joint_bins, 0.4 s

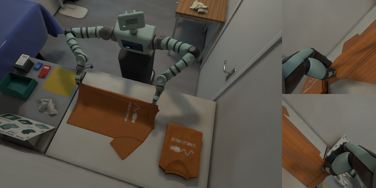R joints 50 90 -35 126 54 -65 87, 567 -309 140, 39 0 -92, 92 0 39, 0, tips 13 30 104, 18 41 105, 3 40 105. L joints -48 126 52 120 42 -46 108, 565 308 142, 40 0 -92, -92 0 -40, 0, tips 15 -34 104, 18 -47 106, 4 -45 105. Torso joints 157. Base. Camera 1034 333 1315, -40 -11 -91, -28 96 1

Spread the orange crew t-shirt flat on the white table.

113 132 123 138 105 134 144 0 128 128 128 128 128 128 128 128 128 114 126 127 138 102 121 151 0 128 128 128 128 128 128 128 128 128 130 128 128 128
